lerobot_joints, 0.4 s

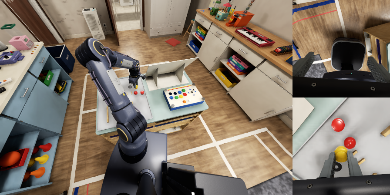R joints 32 36 -67 100 44 49 85, 136 -615 98, 0 -1 -100, 32 95 -1, 23. L joints -23 17 2 86 -19 86 28, 425 131 376, 0 0 -100, 0 -100 0, 110. Torso joints 473. Base. Head -83 57. Camera -19 -71 754, 6 -55 -83, -99 -12 0
{"right_j1.pos": 32.2, "right_j2.pos": 35.8, "right_j3.pos": -66.6, "right_j4.pos": 100.2, "right_j5.pos": 44.3, "right_j6.pos": 48.9, "right_j7.pos": 84.7, "right_grip.pos": 21, "left_j1.pos": -23.2, "left_j2.pos": 16.6, "left_j3.pos": 1.9, "left_j4.pos": 86.3, "left_j5.pos": -18.7, "left_j6.pos": 86.2, "left_j7.pos": 27.8, "left_grip.pos": 100, "t1.pos": 472.7, "forward.pos": 0.0, "left.pos": 0.0, "turn_left.pos": 0.0, "pan.pos": -83.1, "tilt.pos": 56.5}

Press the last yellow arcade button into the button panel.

{"right_j1.pos": 37.6, "right_j2.pos": 26.6, "right_j3.pos": -69.3, "right_j4.pos": 109.5, "right_j5.pos": 41.2, "right_j6.pos": 46.0, "right_j7.pos": 72.5, "right_grip.pos": 0, "left_j1.pos": -23.1, "left_j2.pos": 16.6, "left_j3.pos": 1.9, "left_j4.pos": 86.3, "left_j5.pos": -18.7, "left_j6.pos": 86.2, "left_j7.pos": 27.7, "left_grip.pos": 100, "t1.pos": 472.7, "forward.pos": 0.0, "left.pos": 0.0, "turn_left.pos": 0.0, "pan.pos": -83.0, "tilt.pos": 56.5}
